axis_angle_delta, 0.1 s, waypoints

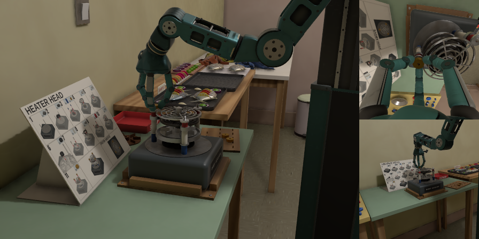R 238 -474 205, 1 1 -100, 13 99 1, 22, tips 0 -20 152, 15 9 152, -17 10 153. Base. Camera 1165 191 517, -81 -51 -30, -53 85 1

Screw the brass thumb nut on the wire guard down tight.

position: 0.1 0.0 0.1; rotation: 0.00 0.00 -1.00 50.6; gripper: 0.7; thumb: 0.0 1.0 -0.4; index: -1.1 -0.7 -0.6; middle: 1.3 -0.8 -0.7
base: 0.0 0.0 0.0
